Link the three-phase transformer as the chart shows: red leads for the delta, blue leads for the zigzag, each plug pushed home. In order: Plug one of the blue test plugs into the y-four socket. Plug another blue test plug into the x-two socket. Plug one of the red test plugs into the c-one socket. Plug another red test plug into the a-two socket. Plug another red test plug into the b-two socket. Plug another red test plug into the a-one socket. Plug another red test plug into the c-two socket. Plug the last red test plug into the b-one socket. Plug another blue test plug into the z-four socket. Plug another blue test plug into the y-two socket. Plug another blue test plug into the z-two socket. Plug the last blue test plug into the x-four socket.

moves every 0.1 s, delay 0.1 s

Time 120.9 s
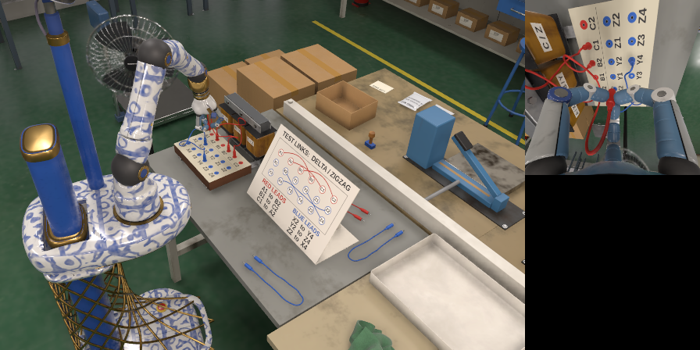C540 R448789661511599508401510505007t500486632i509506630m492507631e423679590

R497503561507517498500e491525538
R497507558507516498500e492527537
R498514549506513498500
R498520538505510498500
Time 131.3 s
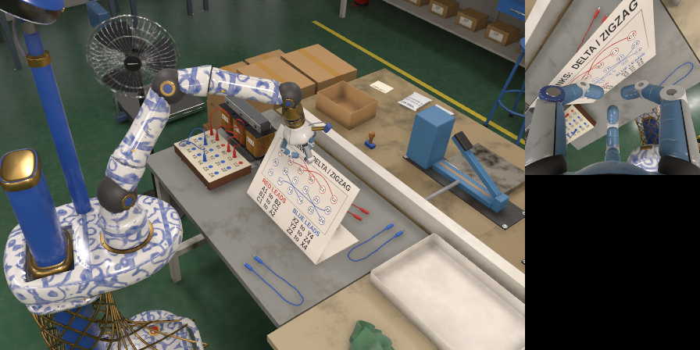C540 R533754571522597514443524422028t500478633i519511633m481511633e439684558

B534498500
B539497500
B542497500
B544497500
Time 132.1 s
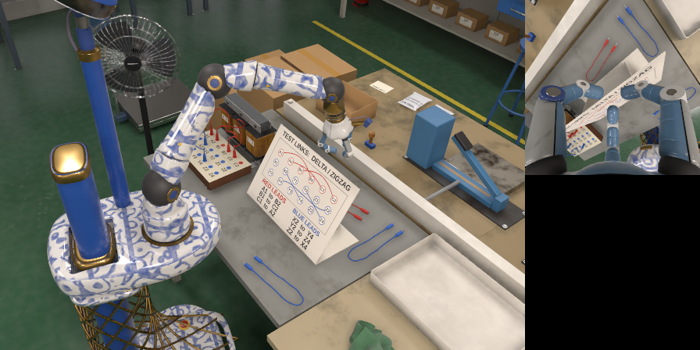C540 R566754579522597514443524422028t500478633i519511633m481511633e474684566

B536497500
B532498500
B526499500
B520499500
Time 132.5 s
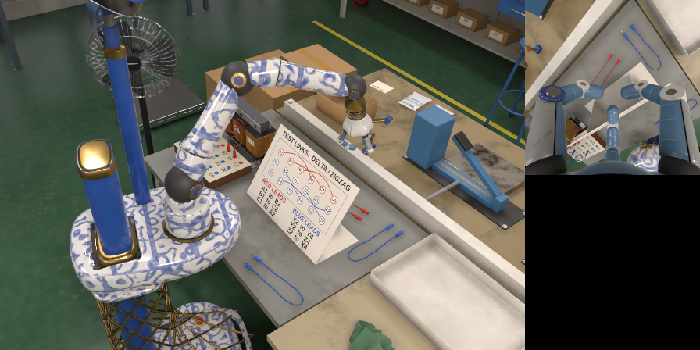C540 R579754582522597514443524422028t500478633i519511633m481511633e485684569

B513499500
hold
hold
hold
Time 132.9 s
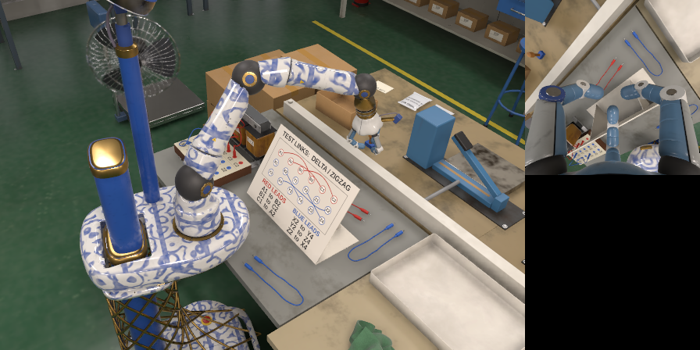C540 R585754583522597514443524422028t500478633i519511633m481511633e491684570

hold
hold
hold
R502504502499501501500
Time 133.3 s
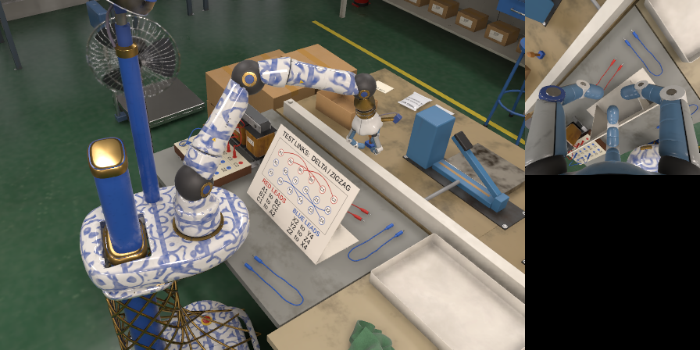C540 R585754583522597514443524422028t500478633i519511633m481511633e490684570

R505511506498501503500
R510522512497502507500
R513531516495504509500
R515540519494504511500
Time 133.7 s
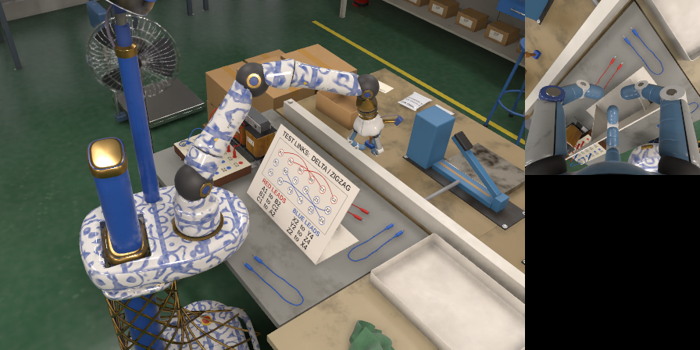C540 R587760586515598510439517422028t500478633i519511633m481511633e499693575

R515545520494504511500
R513549516495504509500
R509550511496503506500
R504548506
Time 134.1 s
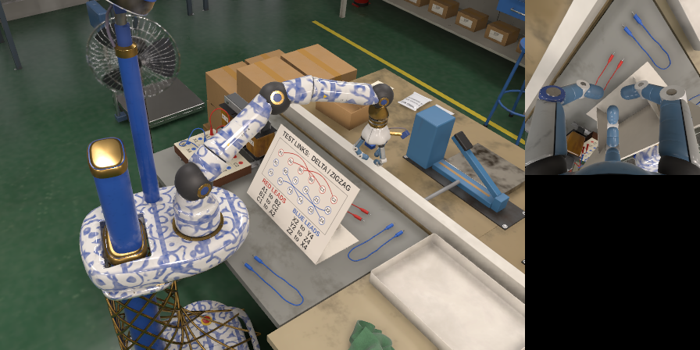C540 R592777593502600501434503425028t500478633i519511633m481511633e511708578

R502548502
R501548501
R501549500
R500548500
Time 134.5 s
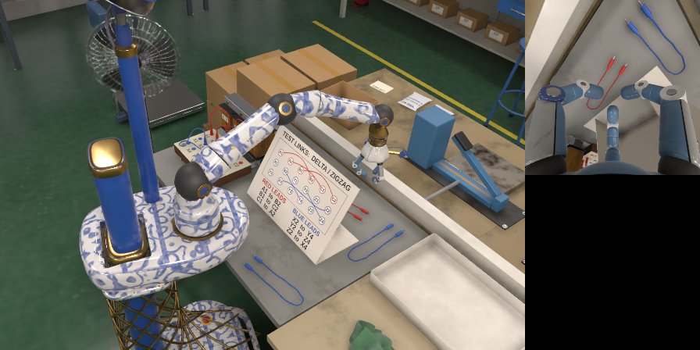C540 R593800594500600500433500426028t500478633i519511633m481511633e516720581

R500545500
R500540500
R500535500
R500529500
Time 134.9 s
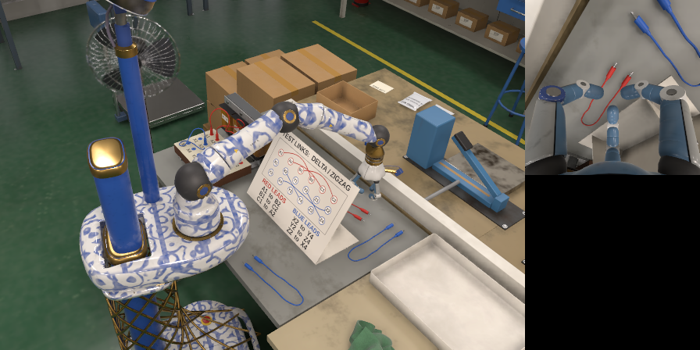C540 R593816594500600500433500426028t500478633i519511633m481511633e518726582

R500524500
R500520500e502514504
R500518500
R500512500
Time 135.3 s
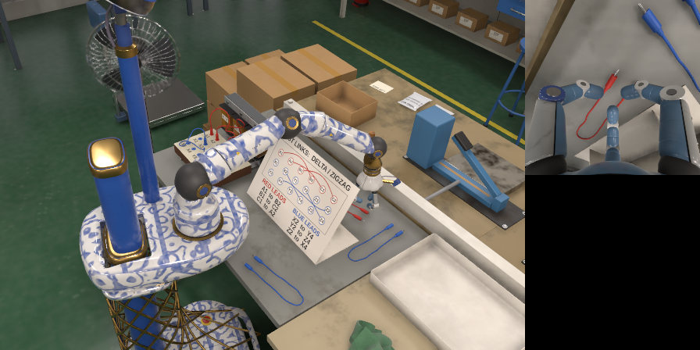C540 R593827594500600500433500426028t500478633i519511633m481511633e519733583

R500507499
R500503499
R500501500
hold
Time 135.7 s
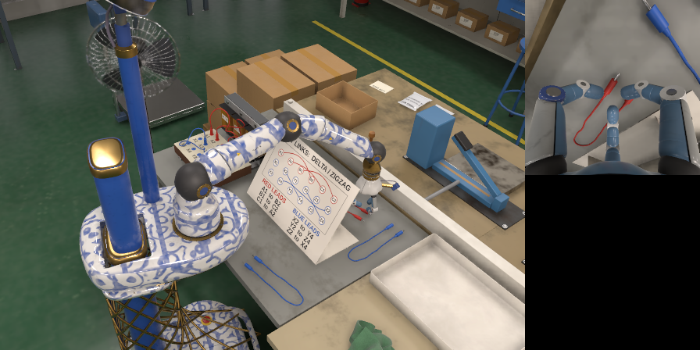C540 R593831594500600500433500426028t500478633i519511633m481511633e520735583

hold
hold
R500502500
R500505500
R500509499
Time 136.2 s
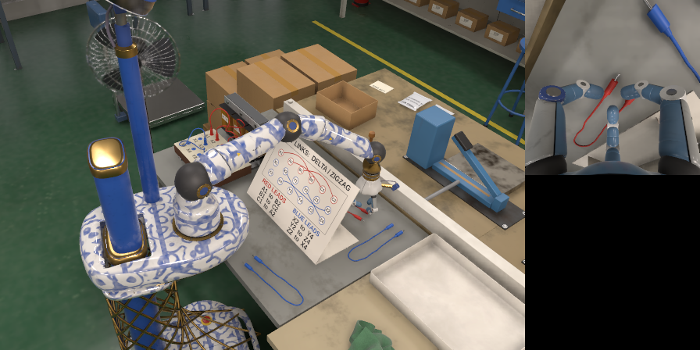C540 R593832594500600500433500426028t500478633i519511633m481511633e520735583

R500511499
R500512500
R501510500
R501508500
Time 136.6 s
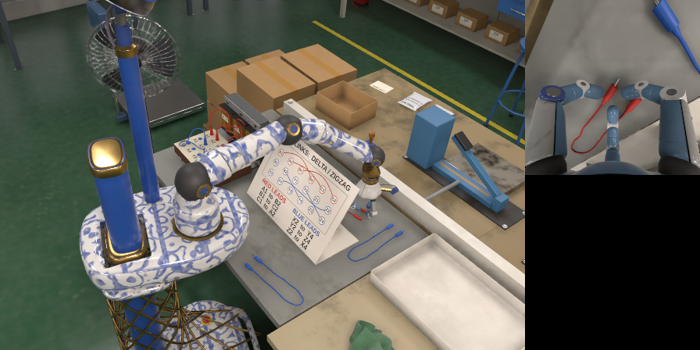C540 R593836594500600500433500426028t500478633i519511633m481511633e520738583

R500506500
R500503500500499500500
R500501500
hold
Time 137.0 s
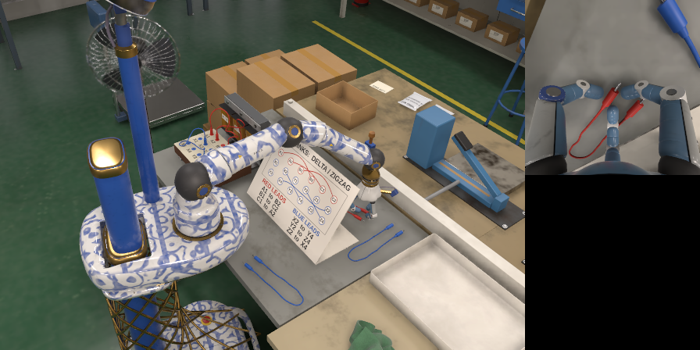C540 R594838594500600500433500425028t500478633i519511633m481511633e521740583

Rt500504500i497499500m502498500
Rt500506500i496498500m507495500
Ri496498500m504497500
Rt500504500i496497500m504497500
Rt500504500i496497500m504498500
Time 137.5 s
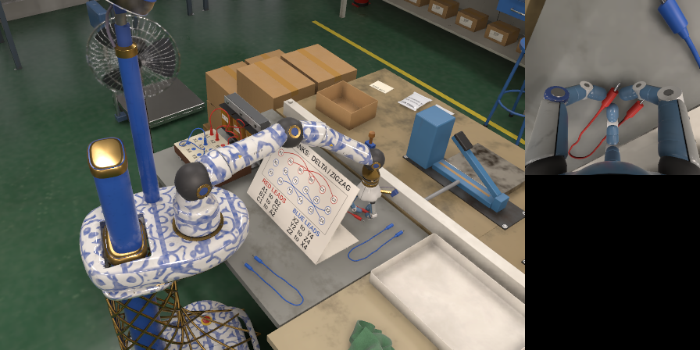C540 R594838594500600500433500425019t500483633i516509633m485508633e521740583

Rt500499500i496497500
Rt500501498i498499498m502499498
Rt500503497i496498496m503497496
Rt500505496i495497495m504497496
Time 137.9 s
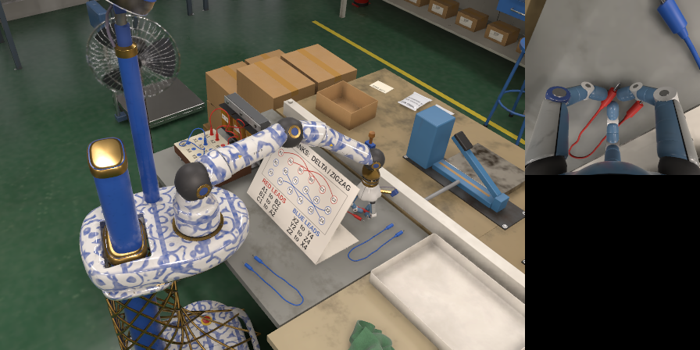C540 R594838594500600500433500425014t500483633i513507633m488507632e521740583

Rm504497497
Rt500505498
Ri497496498m504497498
hold
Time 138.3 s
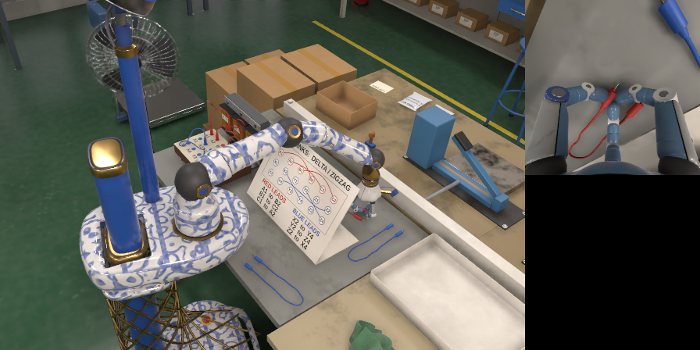C540 R594838594500600500433500425011t500485631i510508630m490507631e521740583

hold
R500499500
R500497500
R500495500
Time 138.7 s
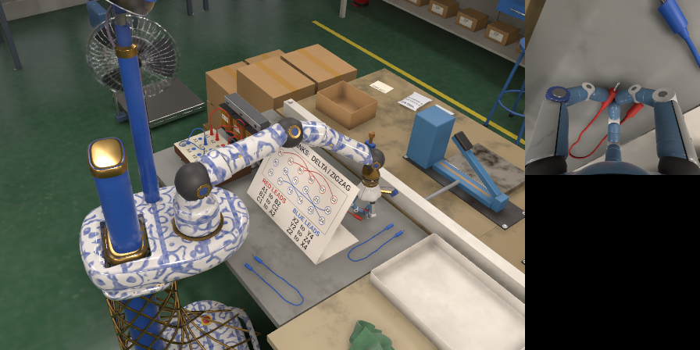C540 R594838594500600500433500425009t500485632i510508631m492508631e521740583

R499492500
R499487500
R500481500
R500473499
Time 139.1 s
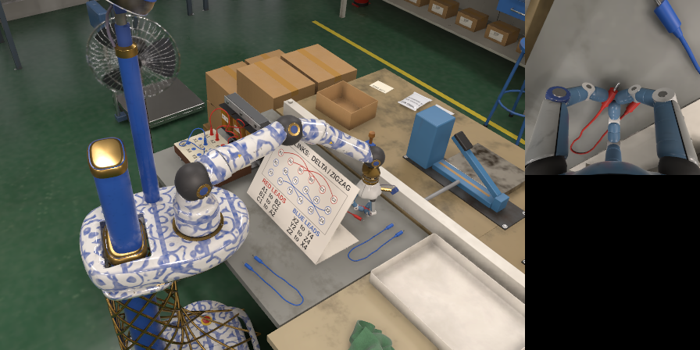C540 R593834594500600500433500425009t500485632i509507631m492508631e520736583

R500466499
R499460499
R500456500500501500500
R500452500
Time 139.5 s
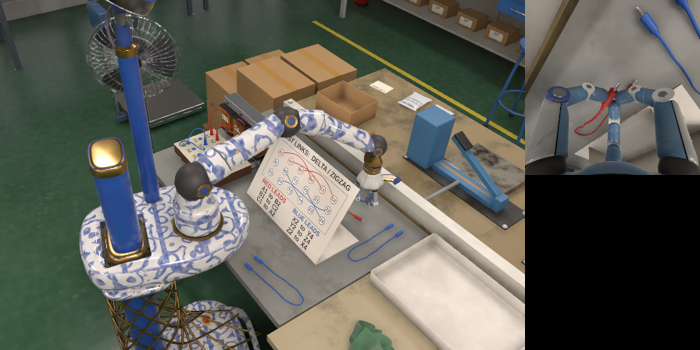C540 R593822594500600500434501425009t500485632i509507631m492508631e518729583

R499450500500500499500
R499449500
R499449501501500498500
R499448500501500498500
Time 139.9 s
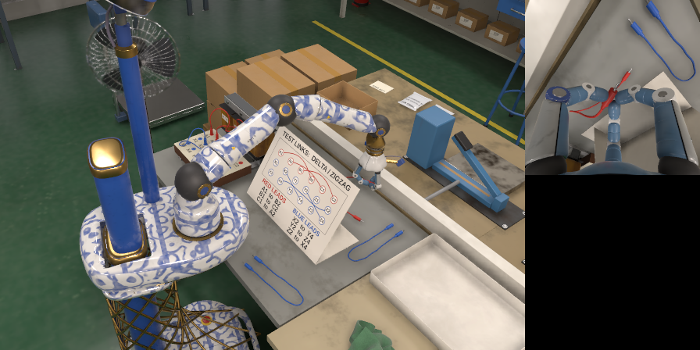C540 R593801594502600501433502426009t500485632i509507631m492508631e514718582

R498449500501500498500
R499448500501499497500
R499449500501497496500
R499448498501494495500
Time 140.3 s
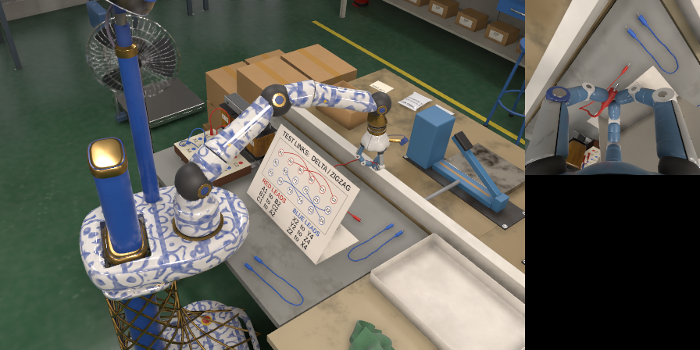C540 R593780594506600503434506425009t500485632i509507631m492508631e510708579

R498448497501491493500e484477494
R498449496501488492500e481475493
R498448495501486490500e480473490
R498449494500484489500e479473488
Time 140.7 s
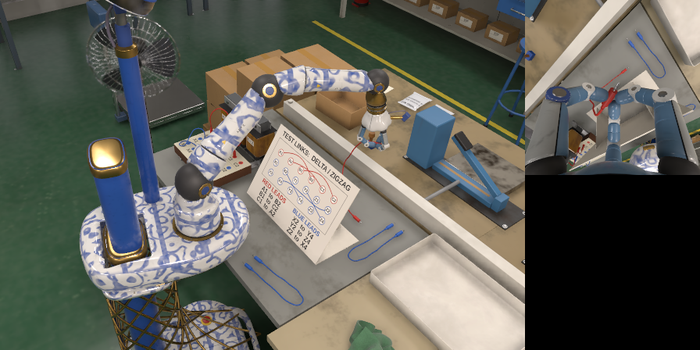C540 R593758594516599506445514418009t500485632i509507631m492508631e503698577

R497449493500483488500e478475487
R498449494499483487500e478477486
R499453493498484488500
R499470496498490492500
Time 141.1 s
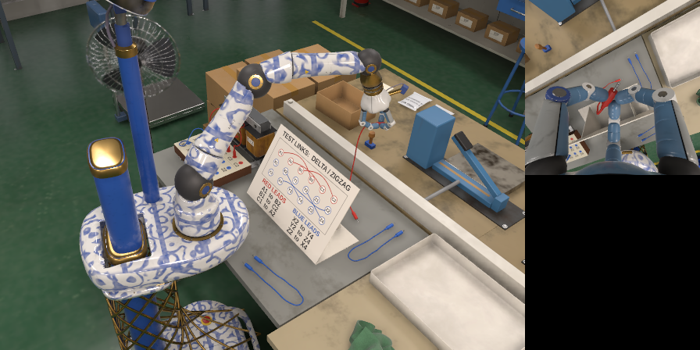C540 R593737591531594511469521407009t500485632i509507631m492508631e494687571

R500489498499496497500
hold
R501500500
hold
